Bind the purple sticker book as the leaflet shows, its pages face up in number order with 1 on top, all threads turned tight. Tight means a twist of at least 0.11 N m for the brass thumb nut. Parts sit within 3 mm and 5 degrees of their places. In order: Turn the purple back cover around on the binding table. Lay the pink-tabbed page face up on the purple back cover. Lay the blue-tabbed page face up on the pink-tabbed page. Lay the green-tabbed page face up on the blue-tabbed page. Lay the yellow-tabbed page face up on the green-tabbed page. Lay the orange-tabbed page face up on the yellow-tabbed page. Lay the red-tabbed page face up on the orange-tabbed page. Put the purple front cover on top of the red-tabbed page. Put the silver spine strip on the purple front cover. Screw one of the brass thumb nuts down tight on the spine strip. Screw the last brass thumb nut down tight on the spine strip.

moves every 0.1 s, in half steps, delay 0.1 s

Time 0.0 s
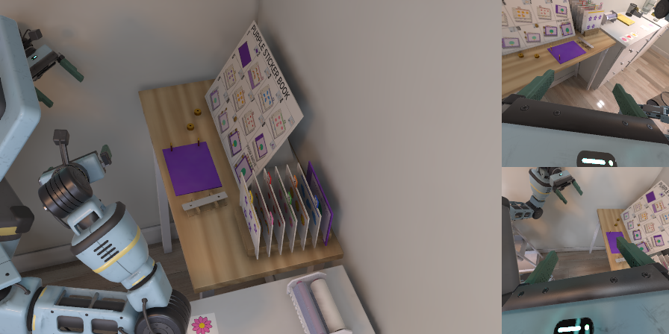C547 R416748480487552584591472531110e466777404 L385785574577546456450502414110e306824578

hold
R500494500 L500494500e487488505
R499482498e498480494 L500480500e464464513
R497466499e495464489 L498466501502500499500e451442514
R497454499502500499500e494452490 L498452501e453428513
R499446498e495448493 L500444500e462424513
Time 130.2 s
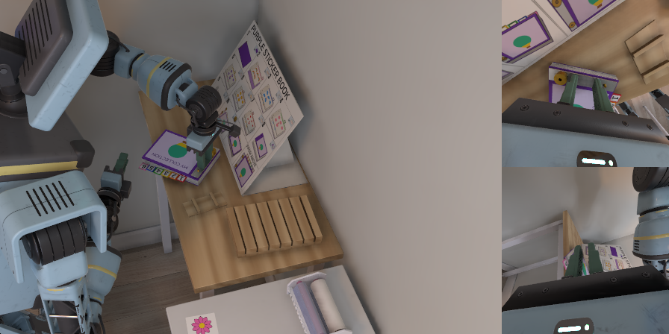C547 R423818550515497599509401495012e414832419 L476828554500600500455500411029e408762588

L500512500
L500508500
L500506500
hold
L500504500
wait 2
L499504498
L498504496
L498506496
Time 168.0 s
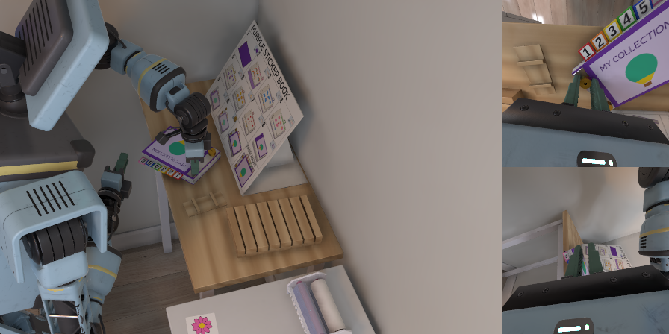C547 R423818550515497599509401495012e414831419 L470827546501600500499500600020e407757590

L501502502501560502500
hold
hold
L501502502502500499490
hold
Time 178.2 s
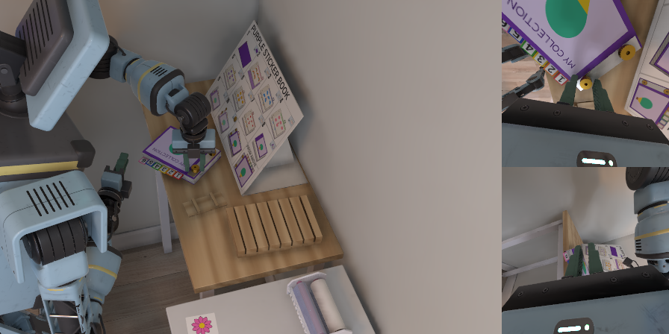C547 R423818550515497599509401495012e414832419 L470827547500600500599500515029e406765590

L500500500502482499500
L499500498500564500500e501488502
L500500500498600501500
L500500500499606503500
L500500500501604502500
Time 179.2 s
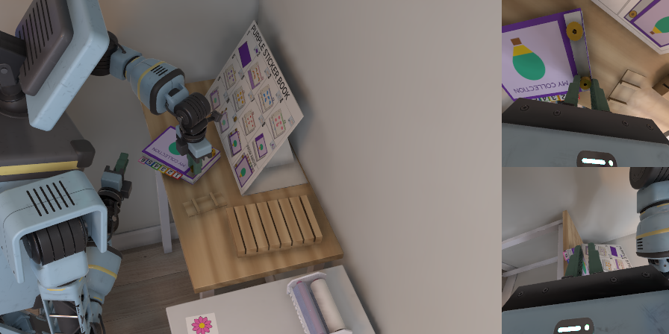C547 R423818550515497599509401495012e414831419 L470827547500600500546500411020e406763590

L501500502500576500500
L499500503500550500500
L499500503500538500500
L500500500500534500500
L500500500500534500500
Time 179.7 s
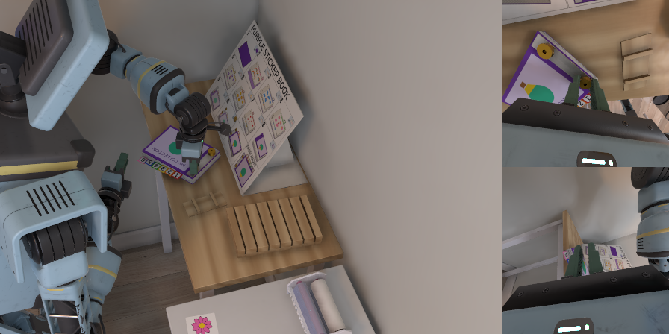C547 R423818550515497599509401495012e414831419 L470827547500600500489500401020e406762590

L500498500500540500500
L501498502500564500500
L501498502501590502500
L500498500501602502500
L499498498500604500500
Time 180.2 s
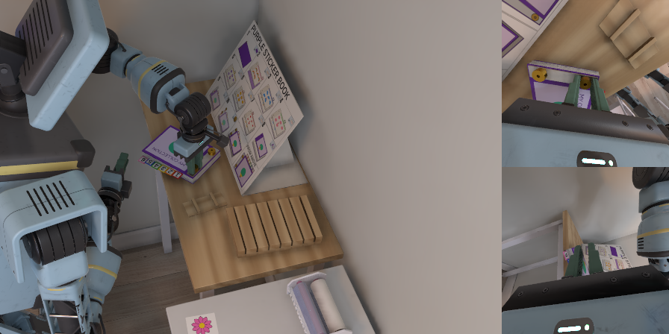C547 R423818550515497599509401495012e414831419 L470827547500600500433500425020e406761590

L500498500500606500500
L500498500500606500500e501486502
L500498500500604500500
L500498500501606502500
L502498499501606502500
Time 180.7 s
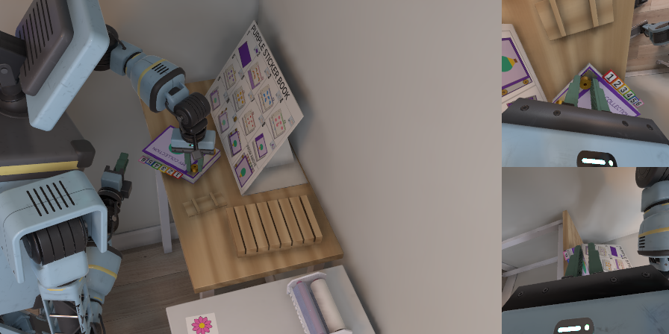C547 R423818550515497599509401495012e414832419 L470827547500600500401500515020e407759591

L502498499500606500500
L499500498500606500500
L499500498501606502500
L499498498501606502500
L500498500501606502500
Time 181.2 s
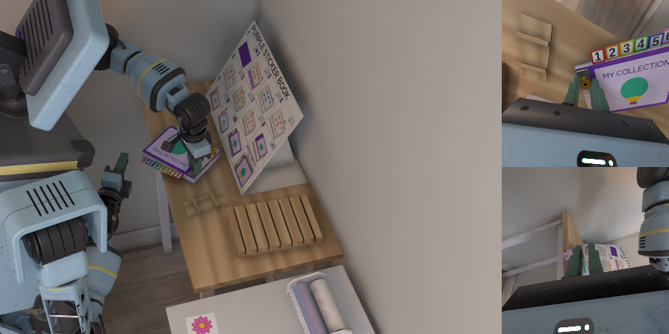C547 R423818550515497599509401495012e414832419 L470827547500600500460500592020e407758590

L500498500501604502500
L500498500500598500500
L500498500500562500500
L500498500500522500500
hold
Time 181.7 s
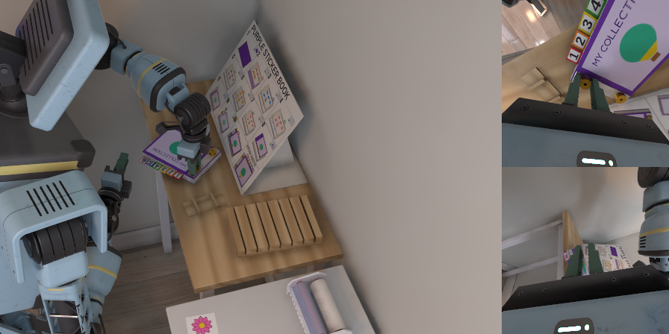C547 R423818550515497599509401495012e414832419 L470827547500600500535500594020e407757590

hold
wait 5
L500496500500456500510
L500496500500410500509
L500498500500396500500e500496500
L500502500500394500500
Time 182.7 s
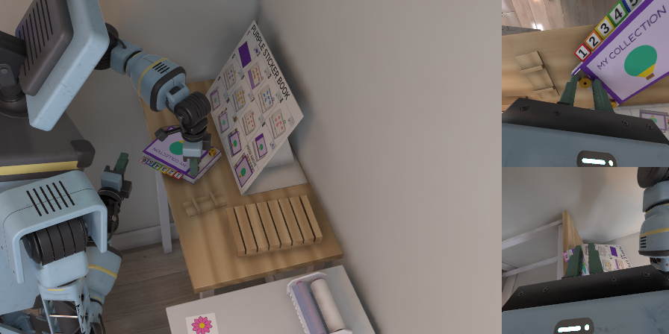C547 R423818550515497599509401495012e414831419 L470827547500600500493500600029e407757590

L500500500500396500500
L499500498500396500500
L500500500499396498500
L500500500501394497500
L498500501500394500500
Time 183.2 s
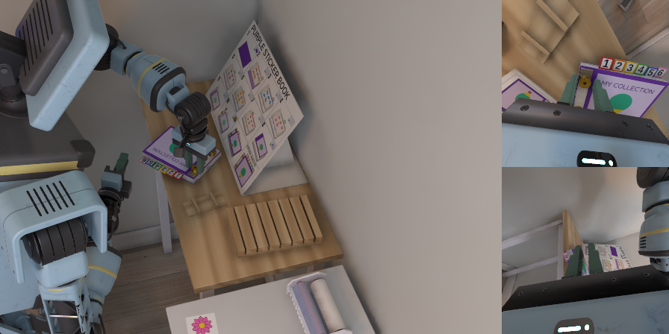C547 R423818550515497599509401495012e414831419 L470827547500600500412500548029e407758590

L499500498500394500500
L500500500500394500500
L500500500499396498500e500498500
L501500502499396498500
L500500500500394500500
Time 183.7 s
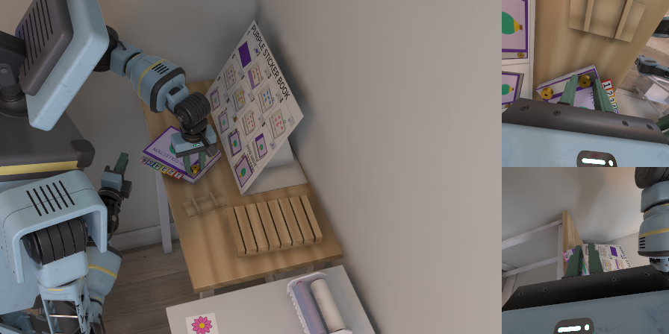C547 R423817550515497599509401495012e414831419 L470827547500600500412500452029e407759590

L498502501500394500500
L500500500502396499500
L500500500500396500500
L500500500499394498500
L500500500501394497500
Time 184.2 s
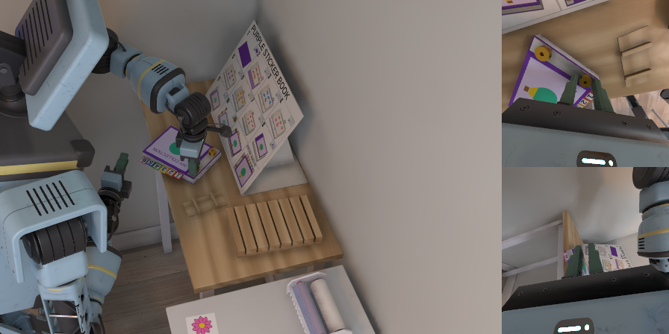C547 R423818550515497599509401495012e413831419 L470827547500600500493500400029e406761590

L500500500500396500500
L500500500500396500500
L500500500500394500500e500502500
L500500500500394500500
L500500500500394500500
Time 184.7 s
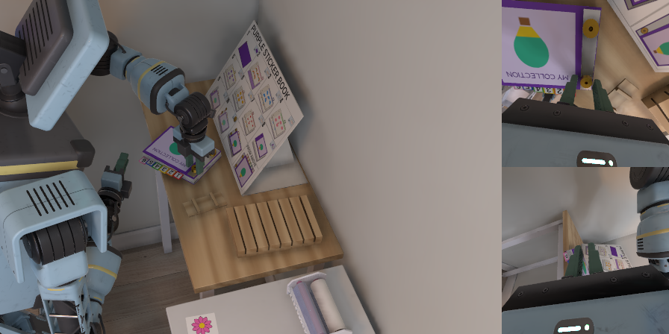C547 R423818550515497599509401495012e413831419 L470827547500600500580500440029e406763590

L500500500499394498500
L500500500501396497500
L500500500500396500500
L499500498500410500482
L500500500500484500500
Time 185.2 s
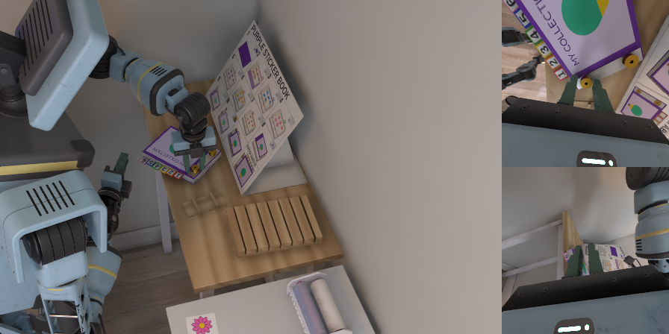C547 R423818550515497599509401495012e414831419 L470827547500600500594500534028e406765590

L500500500500564500500
L500500500501598502500e503484501
L500500500501600502500
L500500500500576500500
L500500500500550500500
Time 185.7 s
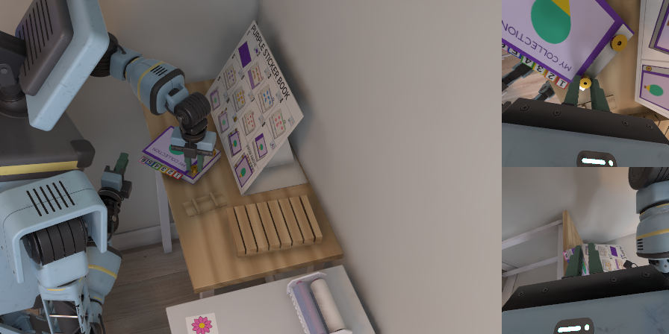C547 R423818550515497599509401495012e414831419 L470827547500600500597500475020e406764590

L500500500500538500500
L500500500500536500500
L500500500500534500500
L500500500500538500500
L500500500501564502500
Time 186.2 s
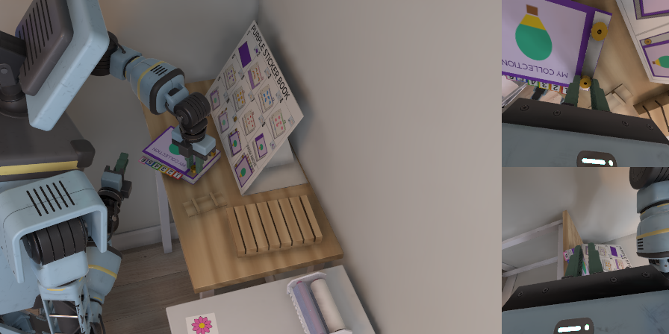C547 R423818550515497599509401495012e414831419 L470827547501600500581500442020e406763590

L500500500501586502500
L500500500500574500500
L500500500500548500500
L500500500500536500500
L500500500500534500500
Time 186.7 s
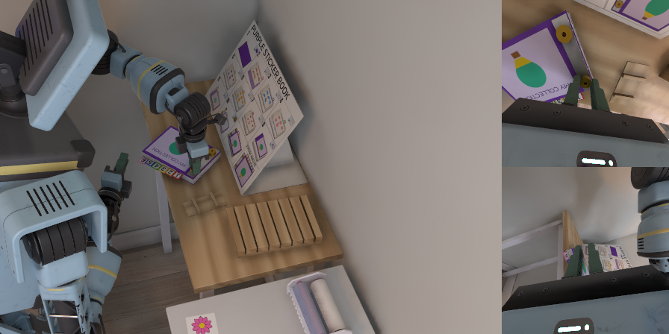C547 R423818550515497599509401495012e414831419 L470827547501600500535500406020e406762590

L498500501501534502500
L498500501501540502500
L501500502500564500500
L501500502500590500500
L501500502501602502500
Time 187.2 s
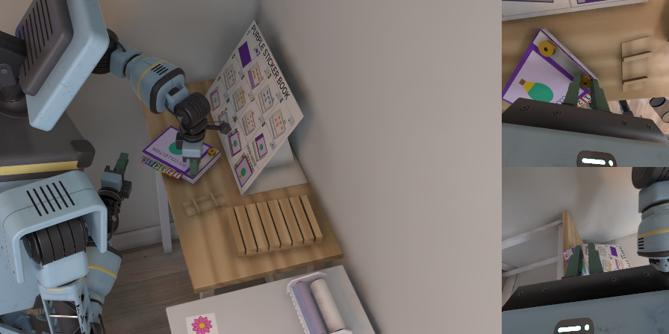C547 R423818550515497599509401495012e414831419 L470827547500600500487500401020e406761590

L500500500501606502500
L500500500500606500500
L500500500500604500500
L500500500500604500500
L500500500501606502500
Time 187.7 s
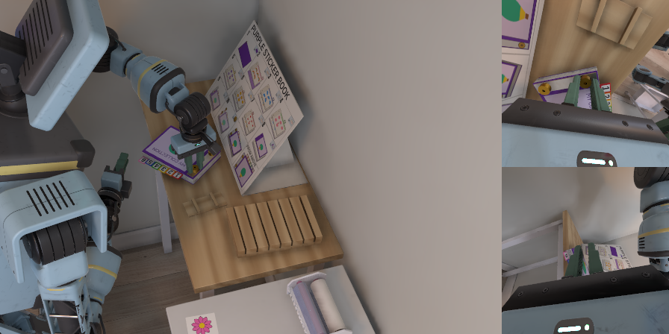C547 R423818550515497599509401495012e414831419 L470827547500600500410500457020e407760590

L500500500501606502500
L501500502500604500500e501488502
L501500502500606500500
L500500500501606502500
L500500500501606502500
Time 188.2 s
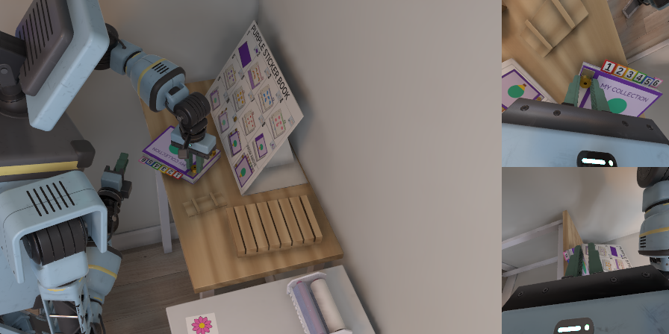C547 R423818550515497599509401495012e414832419 L470827547501600500415501553020e407758590

L500500500501606502500
L500500500501606502500
L500500500501606502500
L502500499500606500500
L502500499500598500500
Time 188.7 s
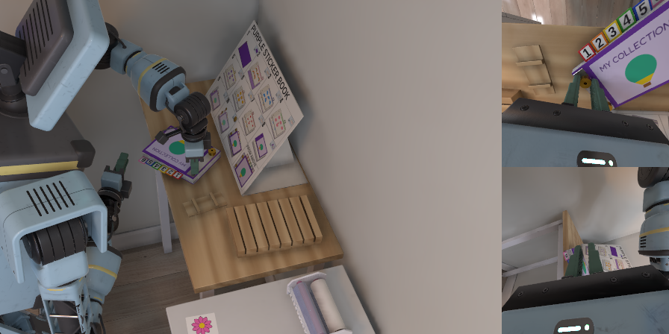C547 R423818550515497599509401495012e414832419 L470827547500600500499500600020e407757590

L500500500500560500500
L500500500500522500500
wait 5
L500502500
hold
hold
L500502500500454500510
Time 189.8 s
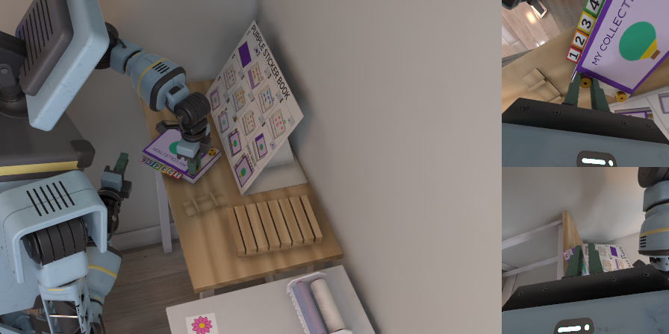C547 R423818550515497599509401495012e414832419 L470827547500600500536500593020e407757590

L500500500500410500509
L500500500500396500500
L500500500500396500500e502496499
L500500500500394500500
L502500499501394497500
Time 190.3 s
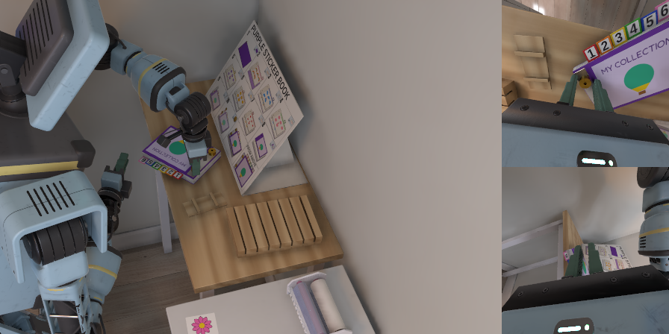C547 R423818550515497599509401495012e414832419 L470827547500600500464500593029e407757590

L500500500501394497500
L500500500500396500500
L500500500500396500500
L499500498499396498500
L499500498499396498500
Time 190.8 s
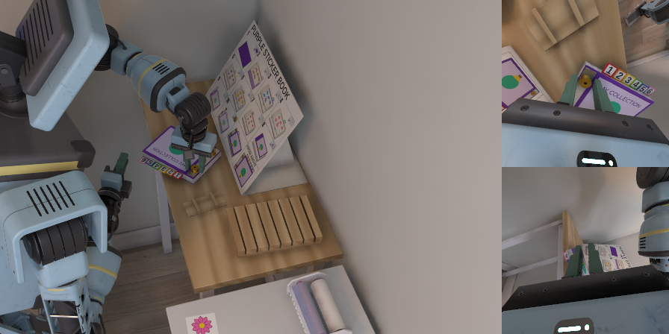C547 R423818550515497599509401495012e414832419 L470827547500600500402500520029e407758590

L500500500499394498500
L501500502500394500500
L501500502500394500500e498500501
L500500500499396498500
L499500498499396498500
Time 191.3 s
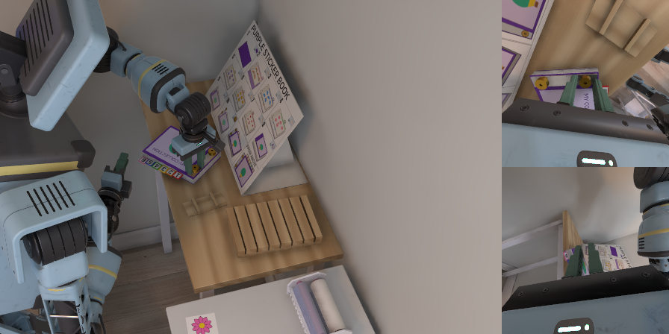C547 R423818550515497599509401495012e414832419 L470827547500600500430500428029e407760590

L500502500500394500500
L500500500500394500500
L500500500500394500500
L500500500500396500500
L500500500500396500500
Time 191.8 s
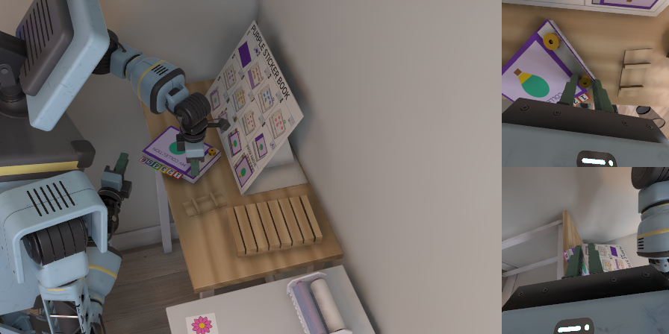C547 R423818550515497599509401495012e414832419 L470827547500600500523500403029e406762590

L500500500502394499500e498498501
L500500500502394499500
L500500500499396498500
L498502501499396498500
L498500501500394500500
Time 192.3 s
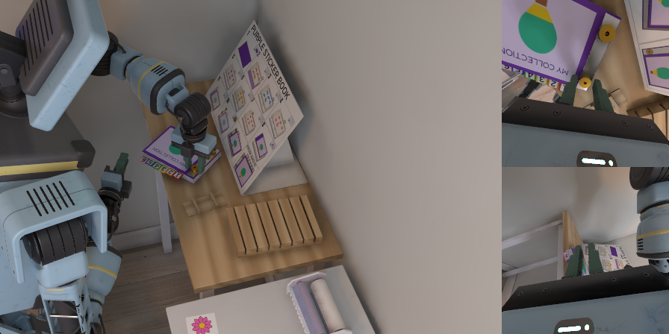C547 R423818550515497599509401495012e414832419 L470827547500600500594500466029e406763590

L500500500500394500500
L502500499500408500482
L500500500500482500500
L500500500500560500500
L500500500500594500500
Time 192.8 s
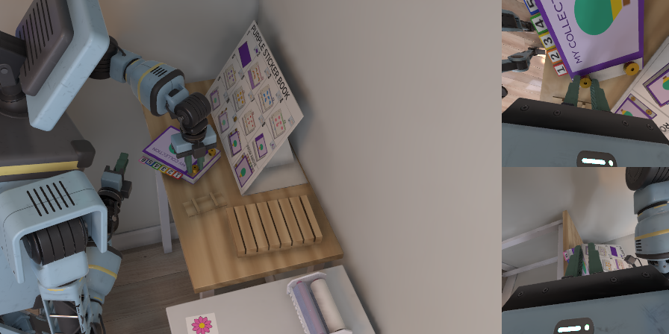C547 R423818550515497599509401495012e414832419 L470827547500600500593500537021e406766590

L500500500500600500500
L500500500501600502500
L500500500501596502500
L500500500500572500500
L500500500500546500500
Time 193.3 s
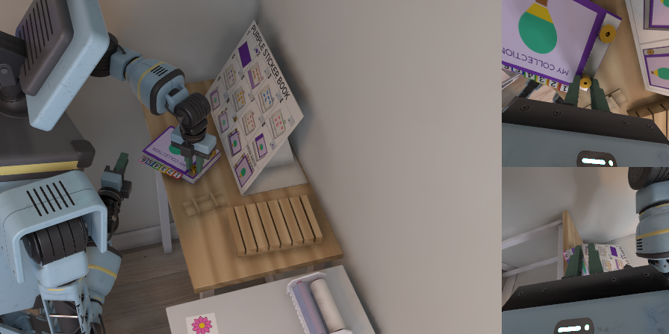C547 R423818550515497599509401495012e414832419 L470827547500600500586500450020e406764590

L500500500500534500500
L500500500500534500500
L500500500500534500500
L500500500500536500500
L500500500501560502500e504488498
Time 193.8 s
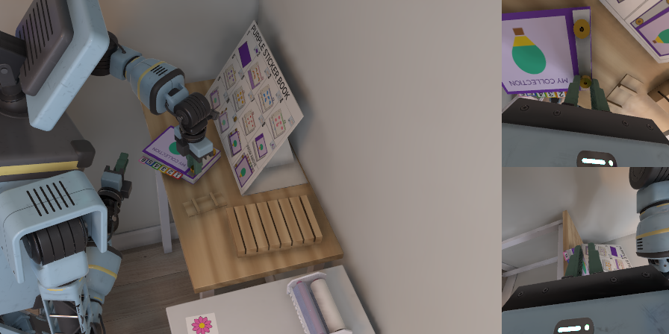C547 R423818550515497599509401495012e414832419 L470827547500600500561500421020e406763590

L500500500501586502500
L500500500500596500500
L500500500500600500500
L500500500500600500500
L500500500501600502500
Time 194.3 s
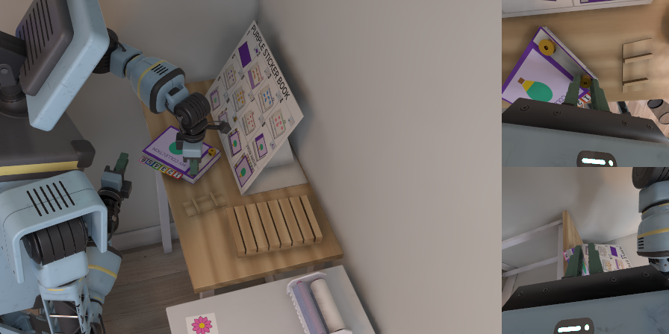C547 R423818550515497599509401495012e414832419 L470827547500600500489500401020e406761590

L500500500501600502500
L502500499500594500500
L502500499500558500500
L500500500500520500500
hold
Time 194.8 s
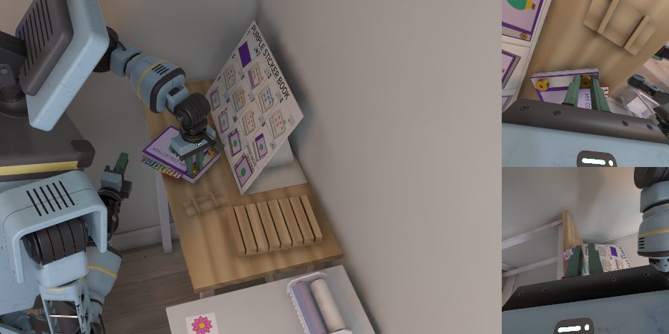C547 R423818550515497599509401495012e414832419 L470827547500600500420500440020e407760590

hold
L500500500500516500500
L500502500500534500500
L500504500500542500500
L500504500500542500500
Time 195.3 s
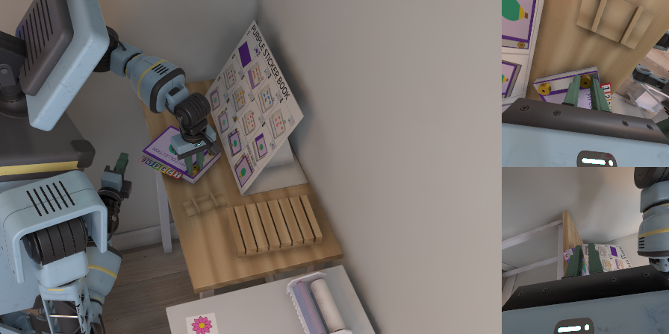C547 R423818550515497599509401495012e414832419 L470827547500600500412500452020e407760590

L500504500500542500500
L500504500500542500500
L500504500500542500500
L500504500501542502500
L500504500501542502500
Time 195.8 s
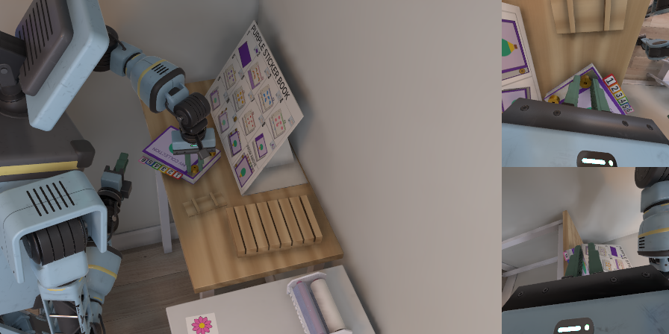C547 R423818550515497599509401495012e414832419 L470827547501600500401501490020e407759590

L500504500500542500500
L500504500500532500500
L500504500500520500500
L500504500500516500500
L500502500500514500500
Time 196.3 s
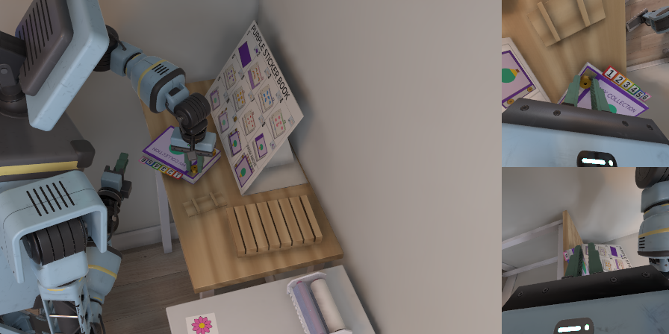C547 R423818550515497599509401495012e414832419 L470827547500600500402500521020e407759590

L500502500500514500500
L500502500500516500500
L500502500500526500500
L500502500500536500500
L500502500500542500500
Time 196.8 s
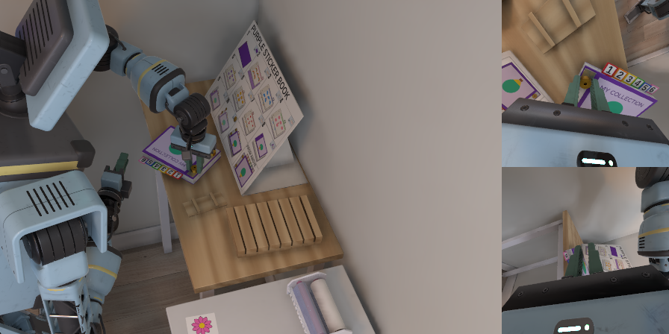C547 R423818550515497599509401495012e414832419 L470828547501600500407500537020e407759590

L500502500501540502500
L500500500500500500500
hold
hold
hold
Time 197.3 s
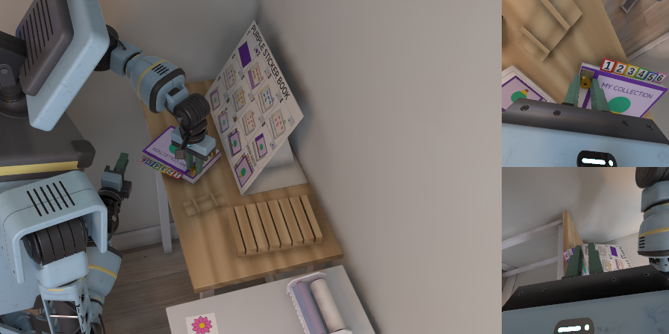C547 R423818550515497599509401495012e414832419 L470828547501600500414500552020e407759590

hold
L500500500500502500500
L500500500500514500500
L500502500500526500500
L500502500500520500500
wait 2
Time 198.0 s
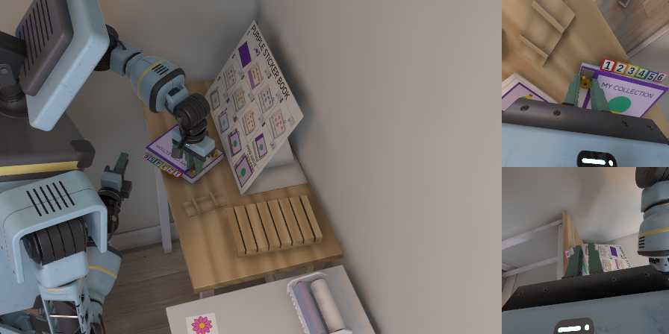C547 R423817550515497599509401495012e414832419 L470828547501600500421501561020e407759590

L500502500500502500518
hold
hold
hold
R500498500500500500528 L500498500
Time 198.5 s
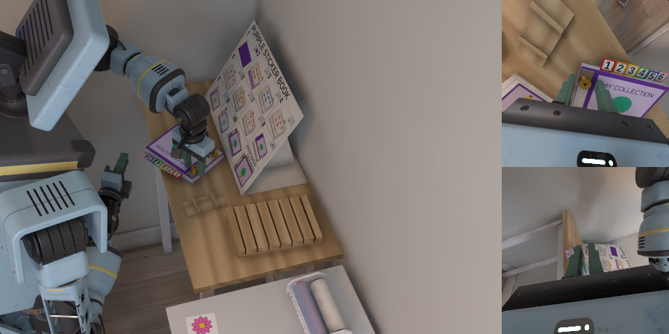C547 R423818550515497599509401495012e414832419 L470828547501600500422501562038e407759590

R504494494 L500488500
R509488490 L500474500
R514478481 L497452497503496497500
R518470475 L490432496507492491500
R520466470 L482418494510488487500
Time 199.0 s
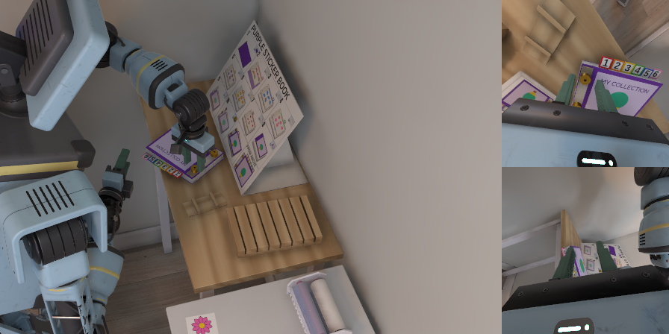C547 R425815547515497599509401495040e417831417 L469822546502600501421501561038e406756591

R522464469 L477420492509486485500
R525464470 L480440493506490489500
R523466471 L485464495504494494500
R517472478 L492486497
R513480484 L499496498
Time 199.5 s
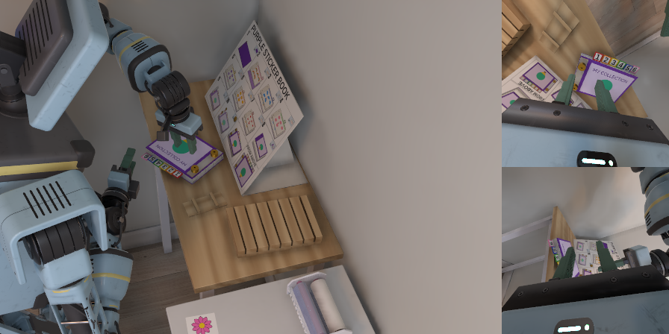C547 R431805539515497599509401495040e426829410 L464804545512599508416506554038e403745595

hold
R502498499
hold
hold
hold
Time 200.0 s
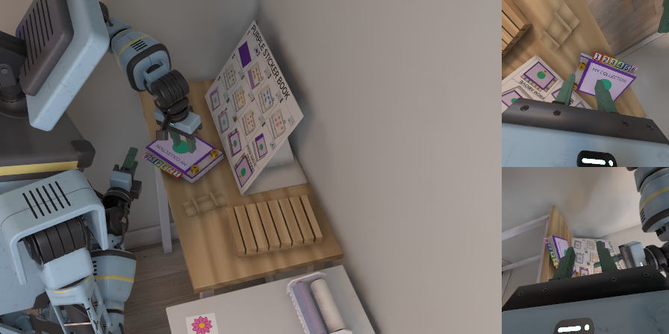C547 R432803537515497599509401495040e429828409 L464804545512599509416506554038e403745595

hold
hold
hold
hold
hold
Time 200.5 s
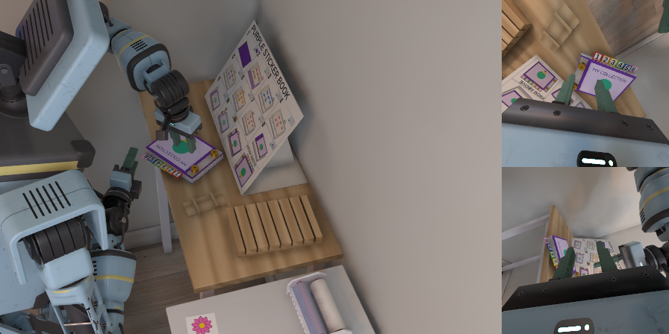C547 R432803537515497599509401495040e429828409 L464804545512599509416506554038e403745595

done
